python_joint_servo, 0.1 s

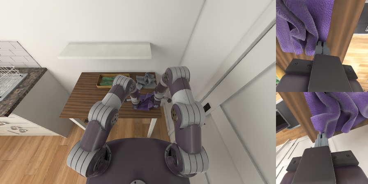R joints -5 49 16 95 0 20 -73, 467 -157 74, 1 0 -100, 98 -20 1, 4. L joints -23 63 13 83 -4 17 -75, 482 17 16, 8 -1 -100, -98 19 -8, 6. Torso joints 815. Base. Head 0 52. Camera 18 -1 844, 61 0 -79, 0 -100 0
right.servo_j([-0.080, 0.848, 0.282, 1.658, -0.007, 0.342, -1.280])
right.gripper.move(0.004)
left.servo_j([-0.397, 1.093, 0.219, 1.450, -0.069, 0.301, -1.305])
left.gripper.move(0.006)
torso.move(0.815)
base.move(0.000, 0.000, 0.000)
head.move(0.001, 0.908)

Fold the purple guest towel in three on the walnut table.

right.gripper.move(0.002)
left.servo_j([-0.396, 1.095, 0.213, 1.443, -0.066, 0.315, -1.309])
left.gripper.move(0.016)
